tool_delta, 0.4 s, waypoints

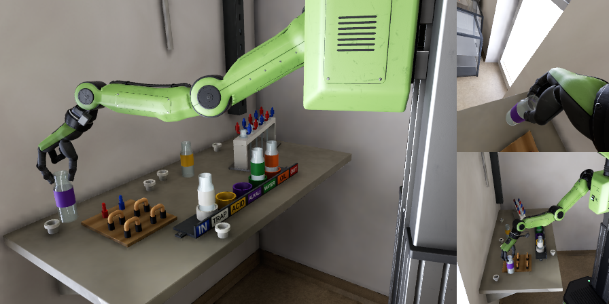R -431 371 928, -1 100 0, -100 -1 -5, 28, tips 15 24 124, 25 67 125, 7 68 125, -11 43 56. Base. Camera 1344, -1 33 94, 100 4 0

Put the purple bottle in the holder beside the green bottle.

R440374498500499518485t502522493i497488496m499488495r500500500 B500500500
